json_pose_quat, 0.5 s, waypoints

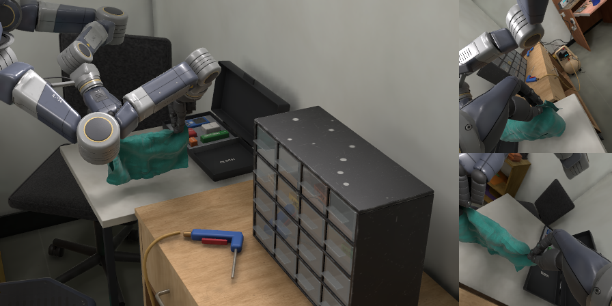R 514 -125 138, 0 1 -100, -28 96 1, 0, tips 13 48 123, 24 47 125, 6 62 124, -10 43 56, -22 42 51. L 334 -176 137, 19 -19 -96, -36 90 -24, 0, tips 15 -37 125, 23 -49 125, 6 -48 126, -10 -43 56, -22 -42 51. Base. Camera 314 -1838 996, 17 86 -48, 98 -19 0
{"right": {"position": [0.514, -0.125, 0.138], "rotation": [0.000, -0.140, 0.990, 0.003], "gripper": 0.000, "thumb": [0.013, 0.048, 0.123], "index": [0.024, 0.047, 0.125], "middle": [0.006, 0.062, 0.124], "ring": [-0.010, 0.043, 0.056], "little": [-0.022, 0.042, 0.051]}, "left": {"position": [0.334, -0.176, 0.137], "rotation": [0.074, -0.193, 0.972, -0.111], "gripper": 0.000, "thumb": [0.015, -0.037, 0.125], "index": [0.023, -0.049, 0.125], "middle": [0.006, -0.048, 0.126], "ring": [-0.010, -0.043, 0.056], "little": [-0.022, -0.042, 0.051]}, "base": [0.000, 0.000, 0.000]}

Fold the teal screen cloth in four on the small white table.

{"right": {"position": [0.523, -0.154, 0.132], "rotation": [0.000, -0.140, 0.990, 0.002], "thumb": [0.016, 0.054, 0.122], "index": [0.022, 0.043, 0.123], "middle": [0.006, 0.060, 0.124], "little": [-0.021, 0.041, 0.052]}, "left": {"position": [0.343, -0.206, 0.133], "rotation": [0.003, -0.146, 0.989, -0.005], "thumb": [0.016, -0.051, 0.121], "index": [0.023, -0.046, 0.124], "middle": [0.006, -0.042, 0.123], "little": [-0.021, -0.042, 0.051]}}
